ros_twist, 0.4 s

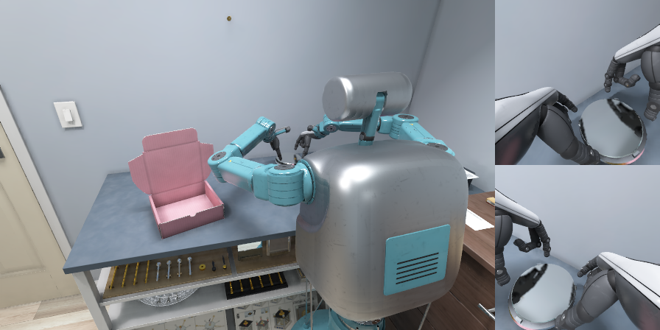R 637 -61 77, 1 36 -93, 100 -4 -1, 55, tips 14 -1 125, 15 94 125, 6 43 75. L 648 47 78, -7 -35 -93, -99 17 1, 55, tips 15 1 124, 15 -94 125, 6 -43 75. Base. Camera -433 491 644, 85 -23 -48, -26 -96 -1

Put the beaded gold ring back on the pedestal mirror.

right_twist: {linear: {x: -0.017, y: 0.010, z: 0.009}, angular: {x: 0.00, y: 0.00, z: -0.01}}
right_gripper: {position: 0.055}
right_thumb: {thumb_x: 0.000, thumb_y: 0.000, thumb_z: 0.000}
right_index: {index_x: 0.000, index_y: 0.000, index_z: 0.000}
right_middle: {middle_x: 0.000, middle_y: 0.000, middle_z: 0.000}
left_twist: {linear: {x: -0.013, y: 0.013, z: 0.010}, angular: {x: 0.00, y: 0.00, z: 0.00}}
left_gripper: {position: 0.054}
left_thumb: {thumb_x: 0.000, thumb_y: 0.000, thumb_z: 0.000}
left_index: {index_x: 0.000, index_y: 0.000, index_z: 0.000}
left_middle: {middle_x: 0.000, middle_y: 0.000, middle_z: 0.000}
cmd_vel: {linear: {x: 0.000, y: 0.000}, angular: {z: 0.000}}
